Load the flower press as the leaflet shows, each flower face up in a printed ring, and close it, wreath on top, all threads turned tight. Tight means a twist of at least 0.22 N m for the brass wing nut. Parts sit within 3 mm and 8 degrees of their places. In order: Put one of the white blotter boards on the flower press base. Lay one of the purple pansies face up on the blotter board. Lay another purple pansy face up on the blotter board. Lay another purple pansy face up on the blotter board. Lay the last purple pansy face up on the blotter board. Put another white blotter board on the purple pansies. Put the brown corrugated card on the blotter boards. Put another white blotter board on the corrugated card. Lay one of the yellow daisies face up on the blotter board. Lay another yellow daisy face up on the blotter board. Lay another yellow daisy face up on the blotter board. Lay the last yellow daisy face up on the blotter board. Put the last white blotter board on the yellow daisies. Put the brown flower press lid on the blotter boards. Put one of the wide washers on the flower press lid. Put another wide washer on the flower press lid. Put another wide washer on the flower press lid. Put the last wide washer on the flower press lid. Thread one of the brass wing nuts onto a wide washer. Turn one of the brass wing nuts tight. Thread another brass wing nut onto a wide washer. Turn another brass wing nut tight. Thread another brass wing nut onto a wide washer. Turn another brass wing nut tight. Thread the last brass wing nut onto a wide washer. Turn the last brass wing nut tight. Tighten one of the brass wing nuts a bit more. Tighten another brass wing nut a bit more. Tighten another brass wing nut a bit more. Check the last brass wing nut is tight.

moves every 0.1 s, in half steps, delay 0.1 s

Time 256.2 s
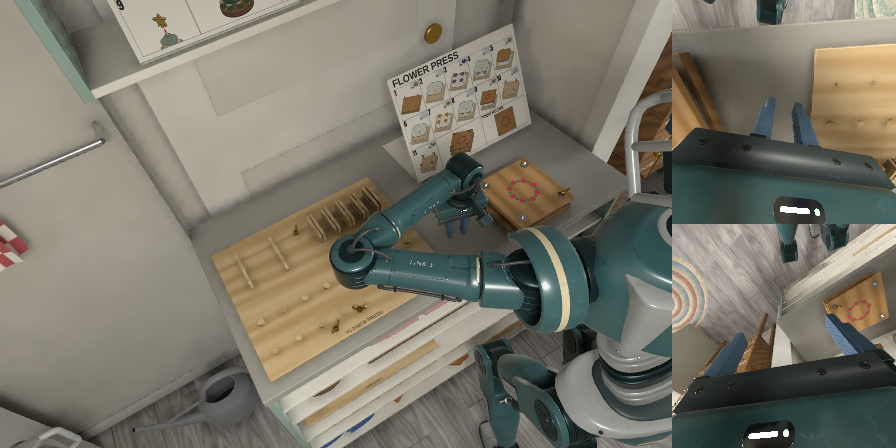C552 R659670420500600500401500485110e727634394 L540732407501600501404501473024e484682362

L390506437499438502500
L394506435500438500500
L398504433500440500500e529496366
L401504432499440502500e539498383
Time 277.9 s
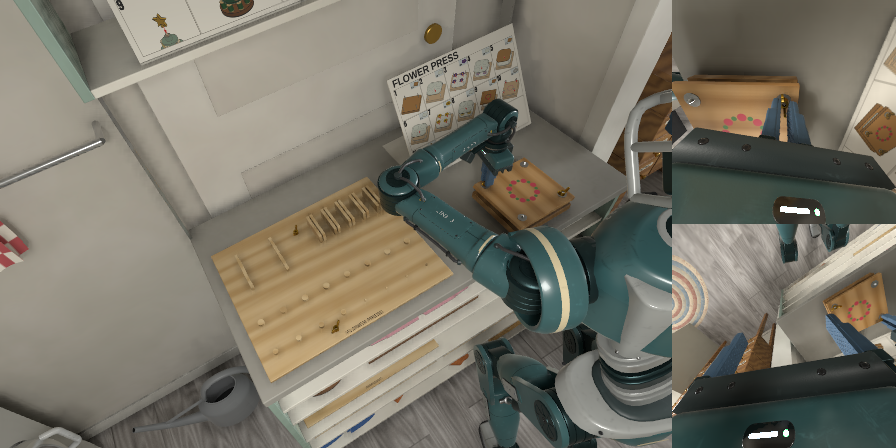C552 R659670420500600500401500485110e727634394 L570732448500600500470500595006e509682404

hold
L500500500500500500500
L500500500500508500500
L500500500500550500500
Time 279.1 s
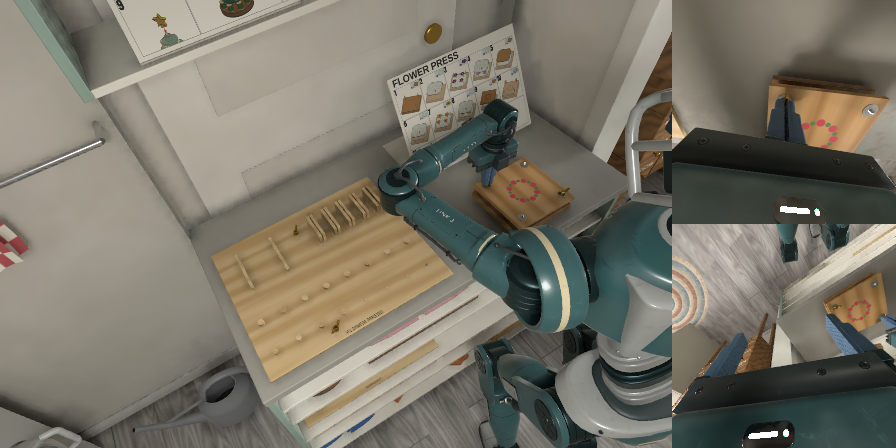C552 R659670420500600501401500485110e727634394 L570732448500600499596500529002e509682404

L502500501503620500500
L502500501503618500500
L503500502501616498500
L503500502501618498500e497498498
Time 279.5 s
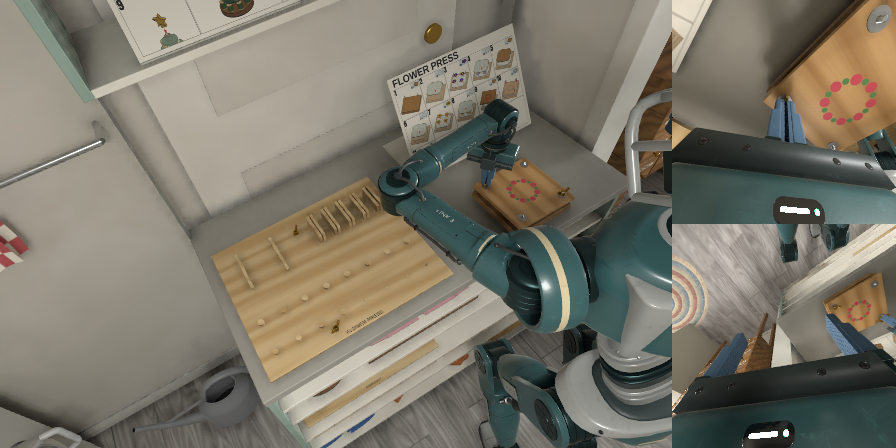C552 R659670420500600501401500485110e727634394 L569732448499600499583501444002e510682404

L504500501502620497500
L504500501501620498500
L504500501501618498500
L504500501500618497500
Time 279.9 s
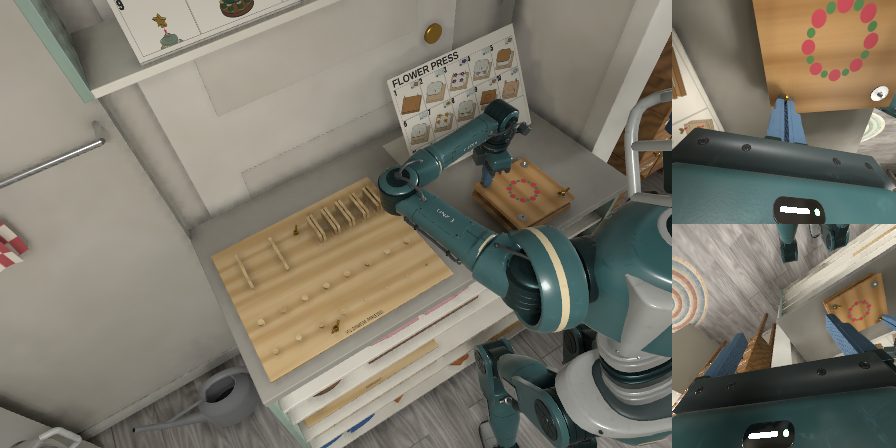C552 R659670420500600501401500485110e727634394 L569732448499600500507500400002e510682404

L503500500500618497500e498498499
L504500498500618497500
L504500498500618497500
L504500498500620497500
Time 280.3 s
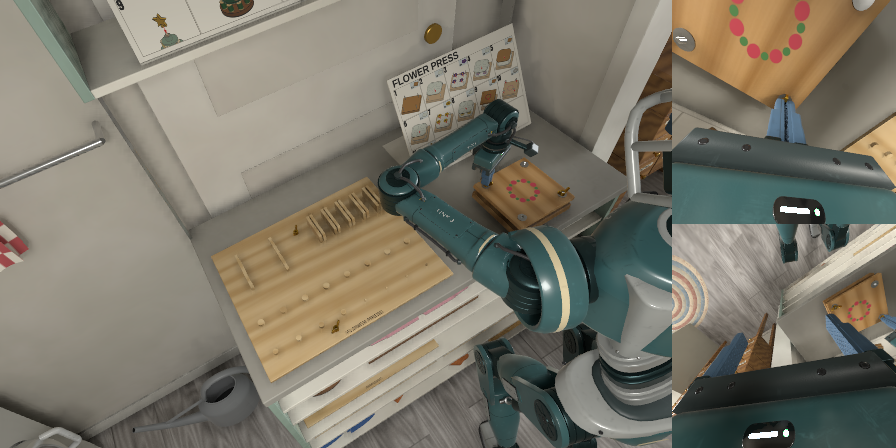C552 R659670420500600500401500485110e727634394 L569732448499600501428500431002e510682404

L504500498498620499500
L504500498498618499500e499494502
L502500497500618500500
L502500497500618500500
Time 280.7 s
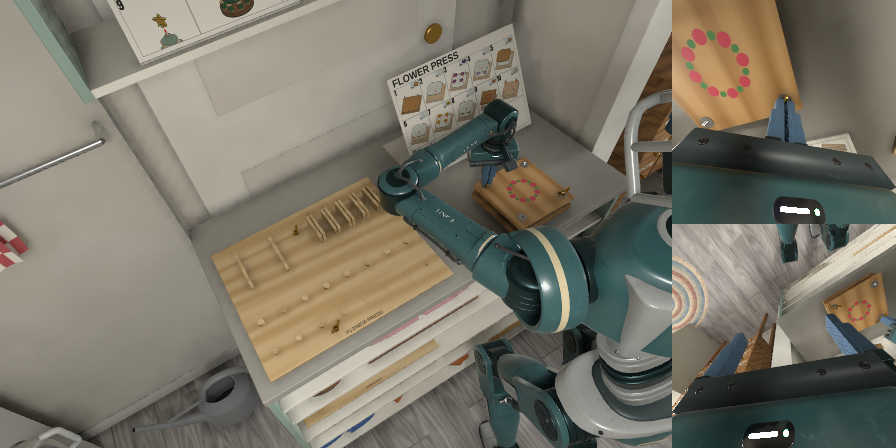C552 R659670420500600500401500485110e727634394 L570732448500600501401500513002e509682404

L502500497500610500500
L501500498500570500500
hold
hold
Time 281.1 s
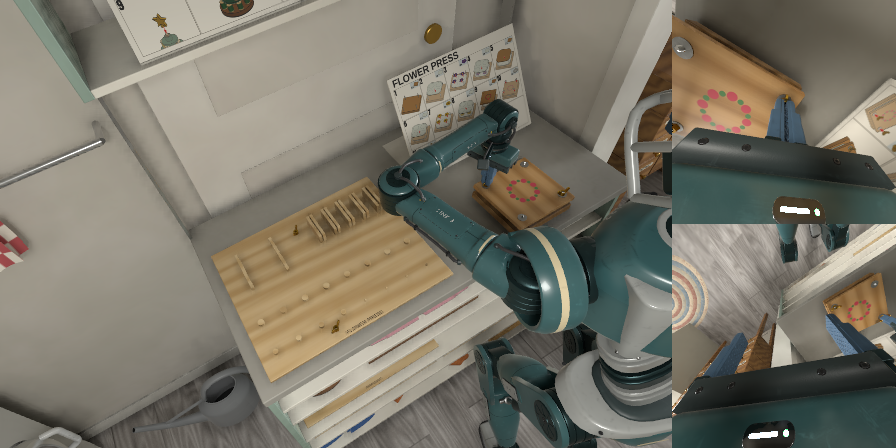C552 R659670420500600501401500485110e727634393 L570732448500600500428500570002e510682404

hold
L501500498498500499520
hold
hold
hold
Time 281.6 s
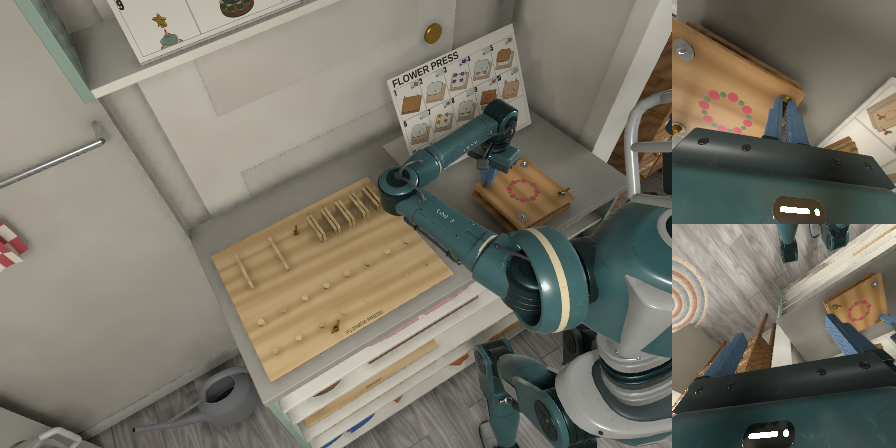C552 R659670420500600501401500485110e727634394 L570732448500600500429500570011e510682404

hold
hold
L500500500500474500519
L500500500500426500500
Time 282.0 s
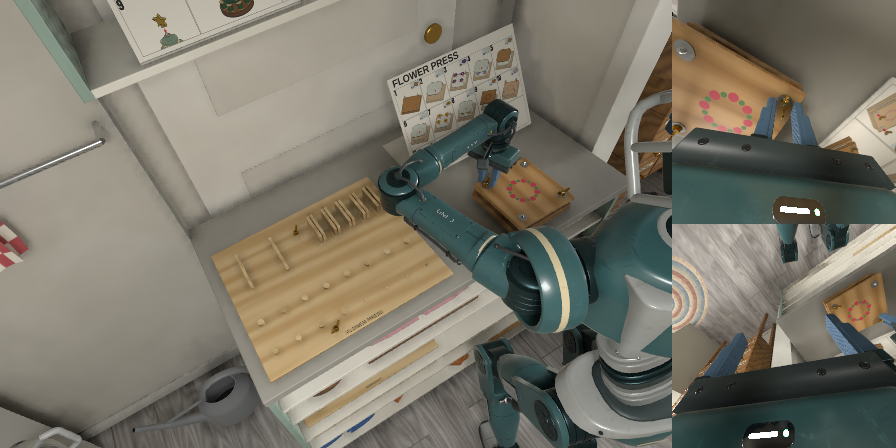C552 R659670420500600501401500485110e727634394 L570732448500600500429500570022e510682404

L500500500500394500500
L498500499500384500500
L498500499499382502500
L500502500497382500500e500492503
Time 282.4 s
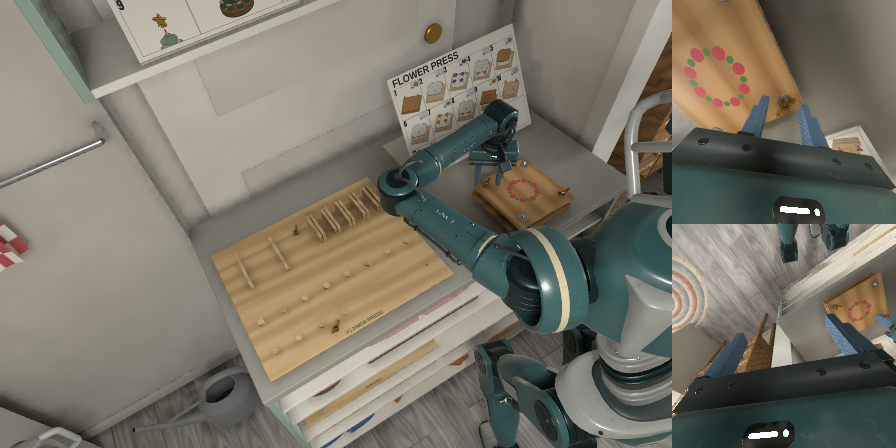C552 R659670420500600501401500485110e727634394 L570732448500600500400500508041e509682403

L502502501500384500500
L500498500500382500500
L500498500500380500500
L499500502500382500500
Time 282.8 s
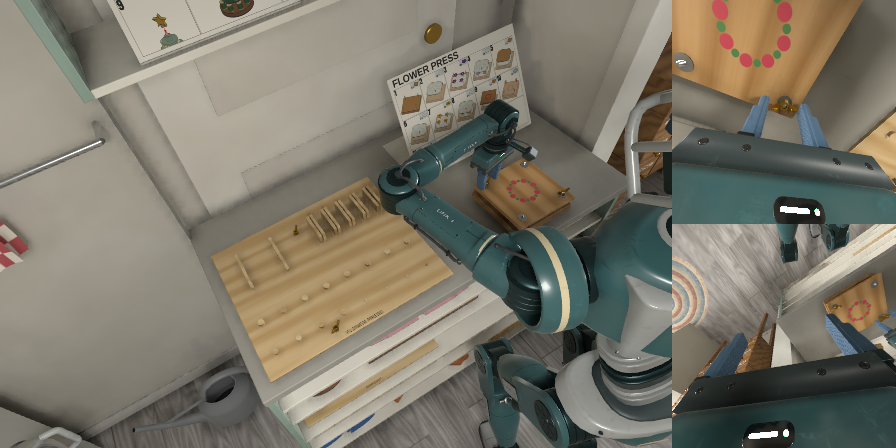C552 R659670420500600501401500485110e727634394 L570732448500600500431500427041e510681404

L500500500500382500500
L500500500498384499500
L500500500498384499500
L500500500500380500500
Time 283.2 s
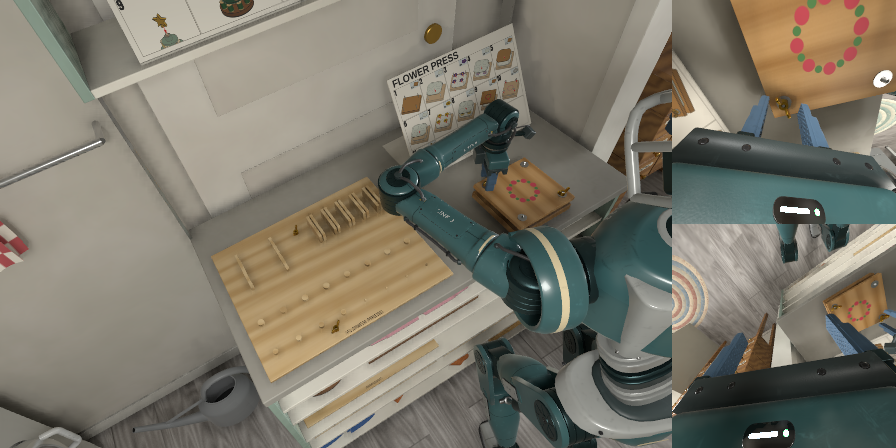C552 R659670420500600501401500485110e727634394 L570732448500600500502500400041e510682404

L500500500500382500500
L500500500500382500500
L500502500499382502500
L501502498497382500500
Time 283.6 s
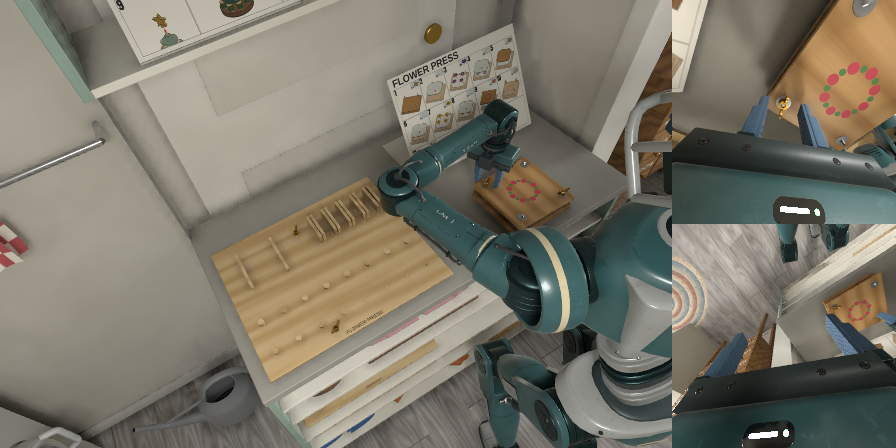C552 R659670420500600501401500485110e727634394 L570732448500600500579500439041e509682404

L500500500500382500500e498494499
L500500500500382500500
L500500500500384500500
L500500500498382499500
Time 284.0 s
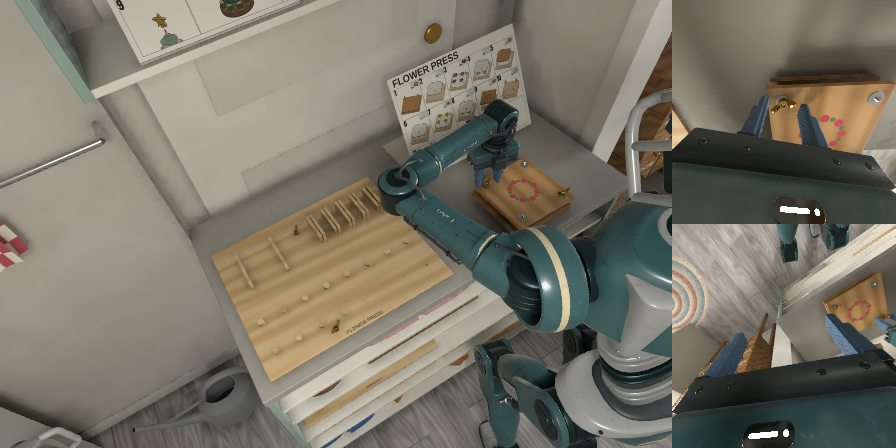C552 R659670420500600501401500485110e727634394 L570732448500600500594500534041e509682404

L500500500498382499500
L500500500499382502500
L500500500499382502493
L500500500500382500500
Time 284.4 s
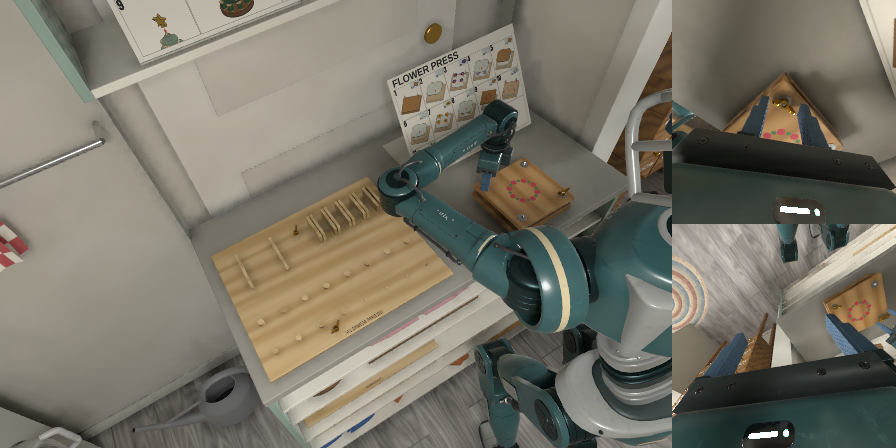C552 R659670420500600501401500485110e727634394 L570732448500600500533500594041e510683404

L500500500500408500493e497496498
L500500500500456500493
hold
L500500500498500499493
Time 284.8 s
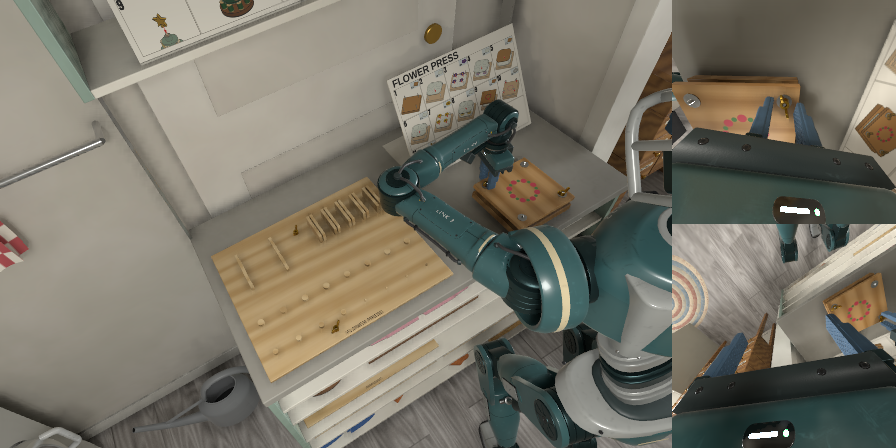C552 R659670420500600501401500485110e727634394 L570732448500600500470500595027e509682404

hold
L500500500500500500493
hold
L501500498500500500495
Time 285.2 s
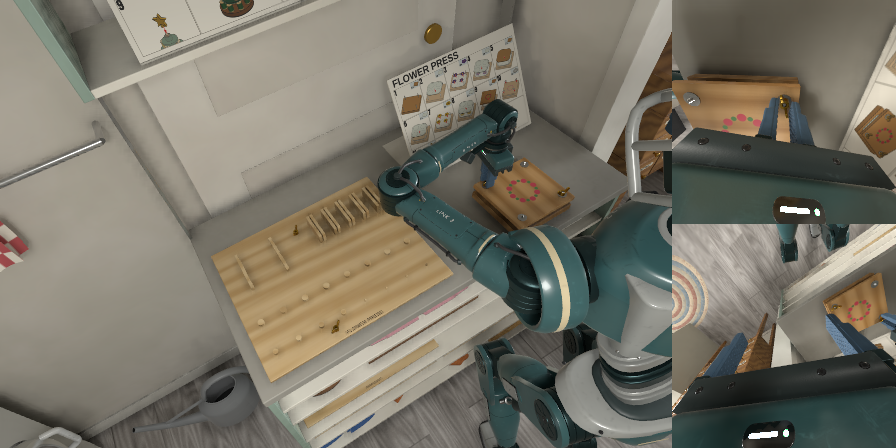C552 R659670420500600501401500485110e727634394 L570732448500600500469500595013e509682404

hold
L501500498500502500497
hold
hold
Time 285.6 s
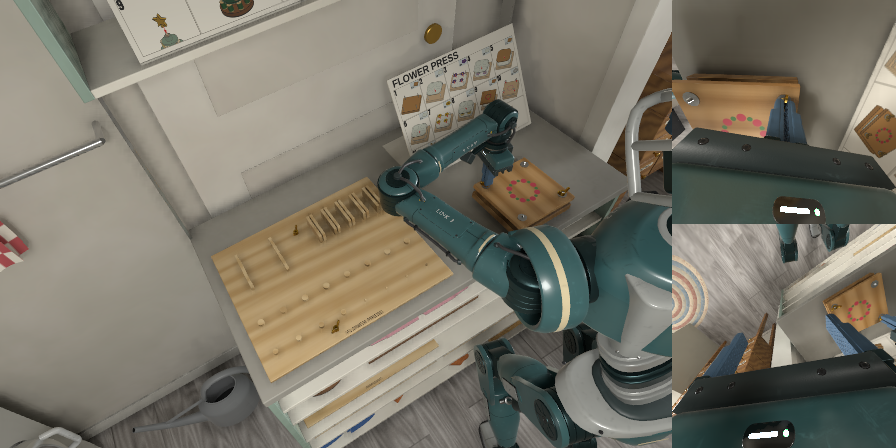C552 R659670420500600500401500485110e727634394 L570732448500600500470500595003e509682404

L500502500
L500508500500500500497
L500510500
hold
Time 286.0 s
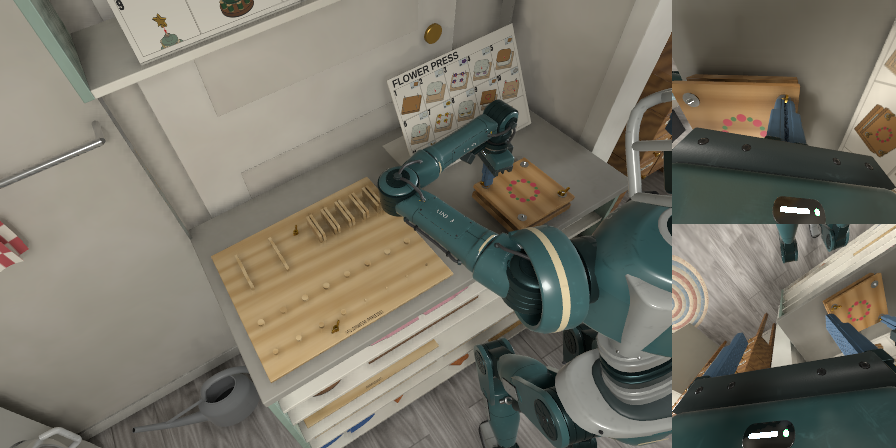C552 R659670420500600501401500485110e727634394 L570732448500600501470499595002e509682404

L501510498497498500504
hold
L500510500500500500500
hold
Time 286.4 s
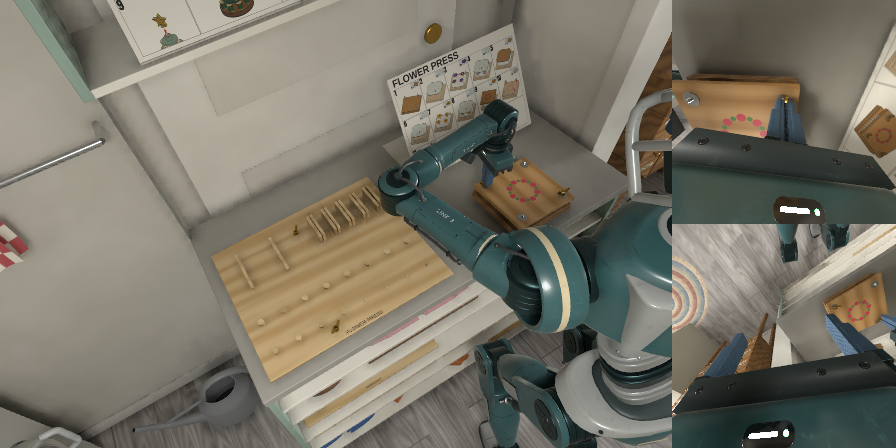C552 R659670420500600501401500485110e727634394 L570732448500600500469500595003e510682404

hold
L500510500498546499500
L501510498500592500500
L500510500500610500500
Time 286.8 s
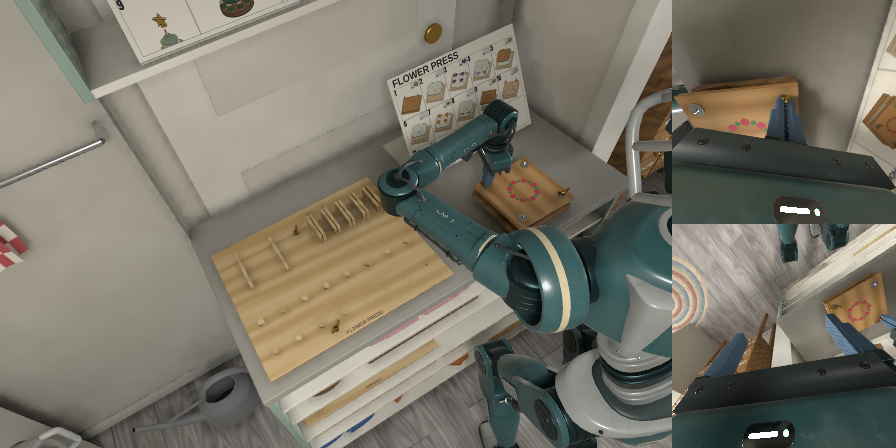C552 R659670420500600501401500485110e727634394 L570732448500600500493500600003e509682404

L500512500500610500500
L500512500500610500500
L500512500500610500500
L500512500500612500500e498498499
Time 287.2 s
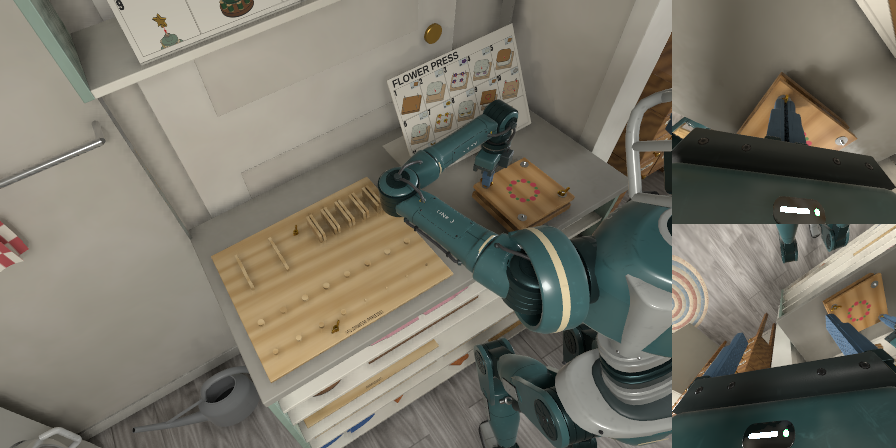C552 R659670420500600501401500485110e727634394 L570732448500600500568500574003e509683404

L502512501500610500500e502498501
L502512501500612500500
L502512501501614498500
L502512501501612498500
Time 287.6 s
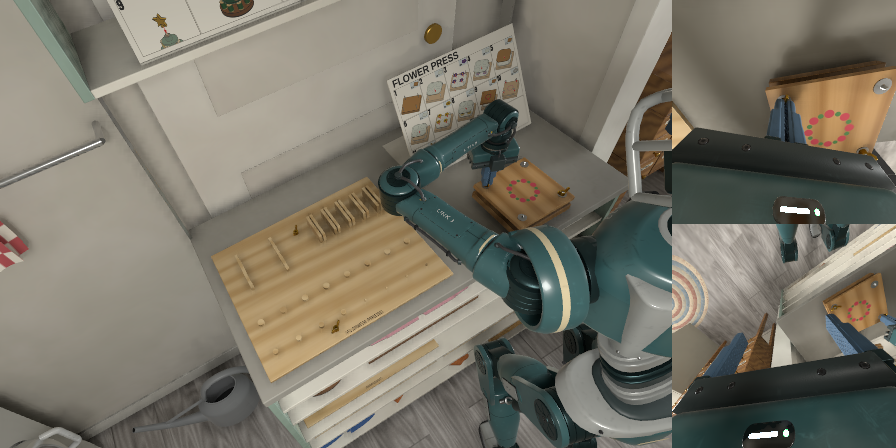C552 R659670420500600501401500485110e727634394 L570732448499600499600501500003e510682404

L502512501501610498500
L502512501501612498500
L503512502501612498500
L503512502501612498500e498500499
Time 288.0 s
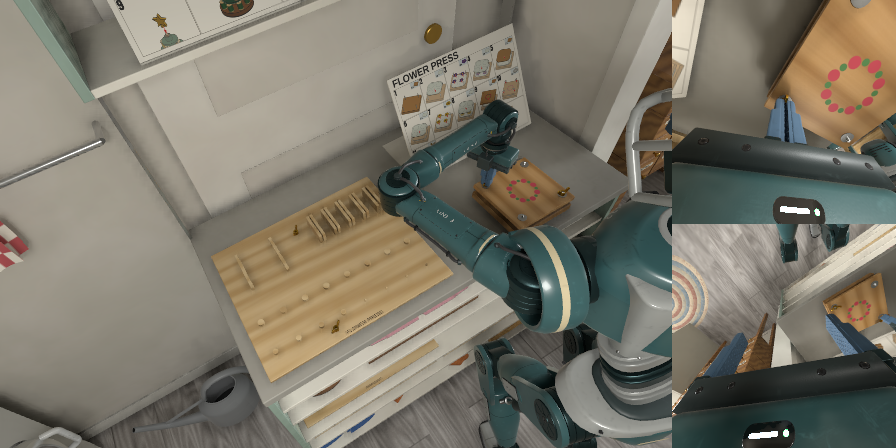C552 R659670420500600501401500485110e727634394 L569732448499600500567500426003e509682404

L504512501501612498500e498500499
L504512501500612500500e498504499
L504512501498612499500e498506499
L503512500498610499500e498502499
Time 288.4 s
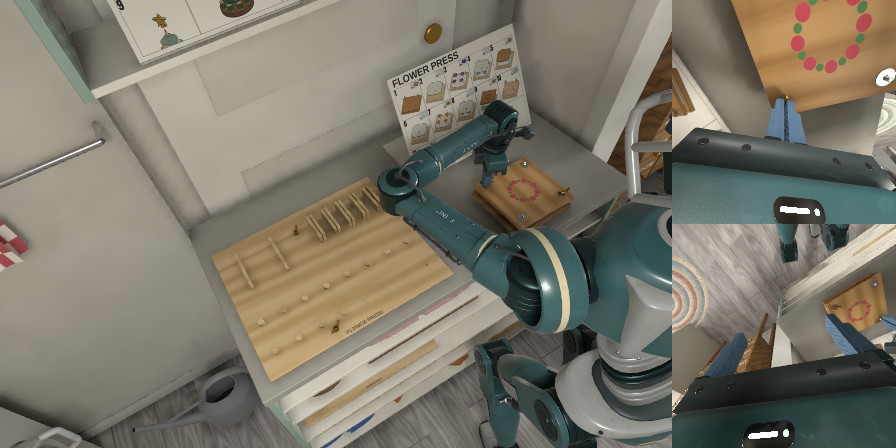C552 R659670420500600501401500485110e727634394 L569732448499600501491501400003e509682403

L503512500500610500500
L504512498500612500500
L504512498498612499500
L504512498498612499500
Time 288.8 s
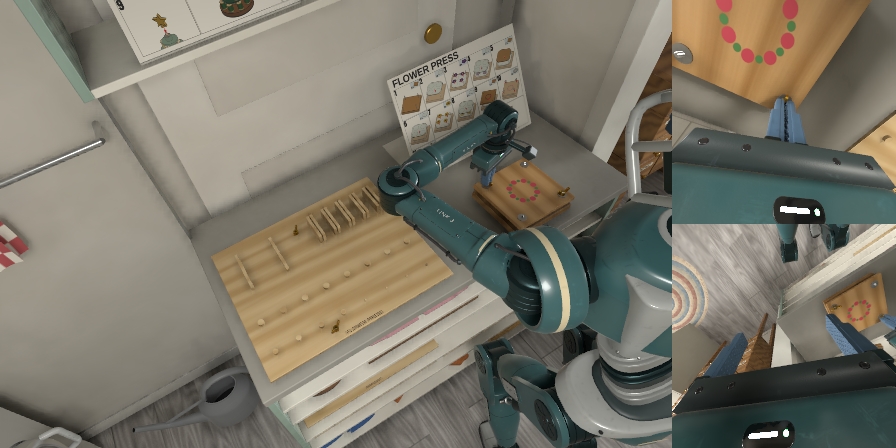C552 R659670420500600501401500485110e727634394 L570733448500600501421500439003e509682403

L504512498500614500500
L502512497500610500500
L502512497500612500500
L502512497498610499500
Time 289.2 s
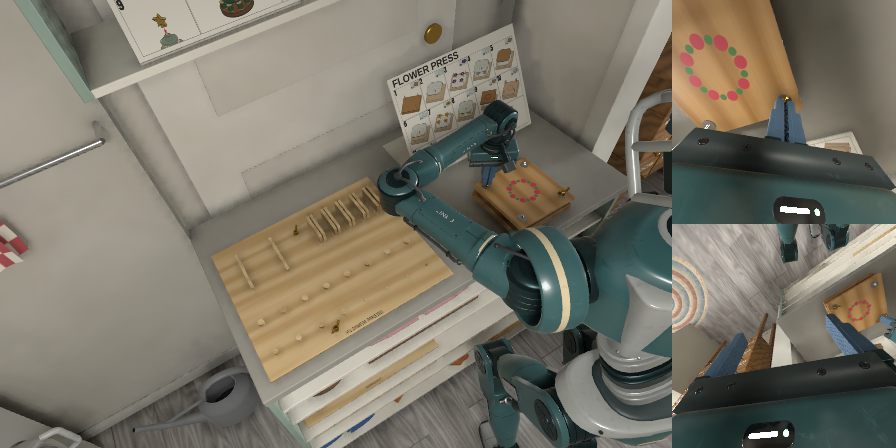C552 R659670420500600501401500485110e727634394 L570733448500600501401500517003e509682403

L501512498497604500500e500496503
L501512498499566502500e501498498
hold
hold
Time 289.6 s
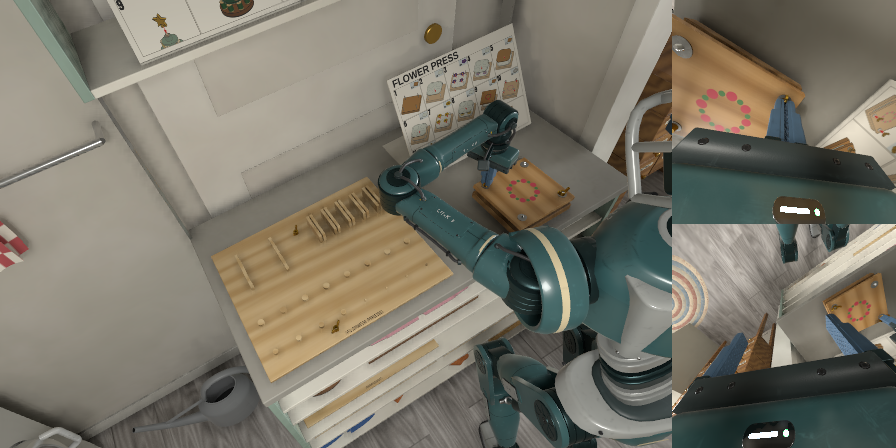C552 R659670420500600501401500485110e727634394 L570733448500600501427499568003e509681404

L501512498498502499500
hold
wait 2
L501506498
L501504498498500499513
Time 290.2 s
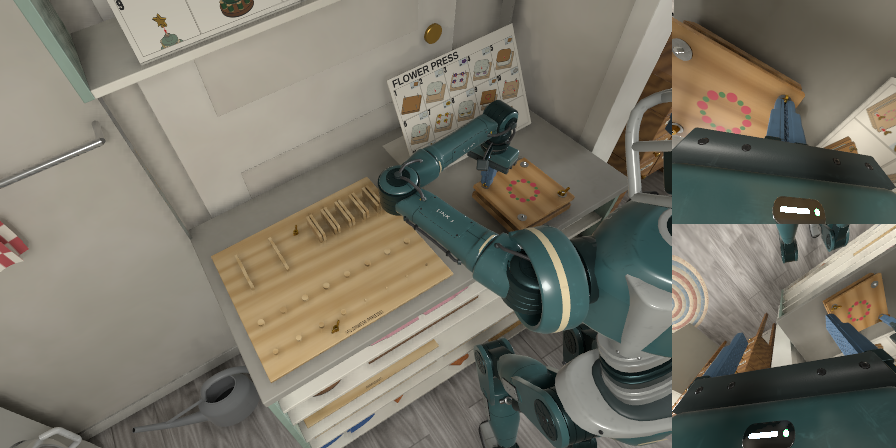C552 R659670420500600501401500485110e727634394 L570733448500600501428500570003e509681404

L501502498
hold
hold
L499498502
